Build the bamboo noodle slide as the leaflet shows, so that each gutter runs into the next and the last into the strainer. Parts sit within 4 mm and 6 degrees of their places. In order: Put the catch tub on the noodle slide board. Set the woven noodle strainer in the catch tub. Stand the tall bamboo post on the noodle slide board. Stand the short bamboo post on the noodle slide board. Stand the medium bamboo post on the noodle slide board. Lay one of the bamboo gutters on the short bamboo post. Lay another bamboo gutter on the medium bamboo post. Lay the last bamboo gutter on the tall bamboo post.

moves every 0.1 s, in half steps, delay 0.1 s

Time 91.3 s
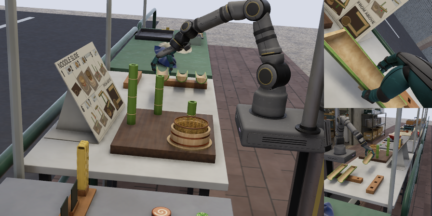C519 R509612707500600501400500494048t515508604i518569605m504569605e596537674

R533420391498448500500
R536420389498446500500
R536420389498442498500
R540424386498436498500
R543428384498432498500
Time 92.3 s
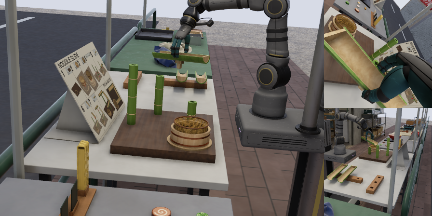C519 R525583661499600500446500416048t515508604i518569605m504569605e609531655

R552482419498418498500
R551490425498418498500
R550494429498418498500
R545498432498416498500
R542500435498418498500
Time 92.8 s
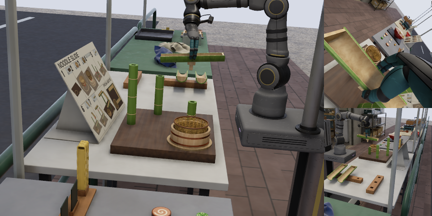C519 R537581642500600500509500400048t515508604i518569605m504569605e608531655

R536500438498418500500
R531502441500418500500
R522502445500418500500
R513502448500418498500
R502504451500420498500
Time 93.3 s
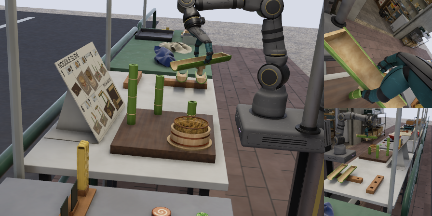C519 R543581630500600500560500420048t515508604i518569605m504569605e603532656

R491506455500420498500
R480512459498420500500
R471522463498420500500e408544501
R468550469500426500500
R471576473500434500500
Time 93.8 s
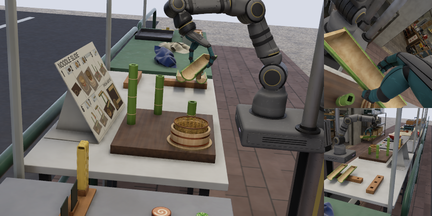C519 R540584621501600500595499468048t515508604i518569605m504569605e587538658

R479586481500454500500
R490580490500474500500
R496552497500490502500
hold
hold
